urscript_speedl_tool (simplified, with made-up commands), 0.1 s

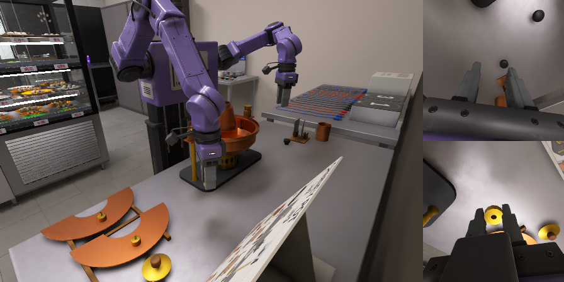R -14 346 498, 1 100 -1, 25 -1 -97, 28. L 291 234 892, 0 100 0, -8 0 100, 40. Base. Camera 455, -1 41 91, 100 2 0

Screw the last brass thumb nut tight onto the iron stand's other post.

right: speedl(in_tool([0.030, -0.073, -0.130, -0.02, 0.01, -0.69]), a=5)
right: rq_move(254)
left: speedl(in_tool([0.000, 0.000, 0.000, 0.00, 0.00, 0.00]), a=5)
left: rq_move(146)
set_base([0.000, 0.000, 0.00])
